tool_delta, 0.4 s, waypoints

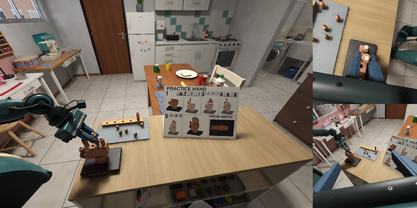R 226 66 122, -67 35 66, 69 -3 72, 110. L -252 396 311, 51 85 8, 14 1 -99, 17. Base. Camera 581, 0 59 81, 100 0 0

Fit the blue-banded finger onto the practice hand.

R500500500 L495500510500500500483 B500500500
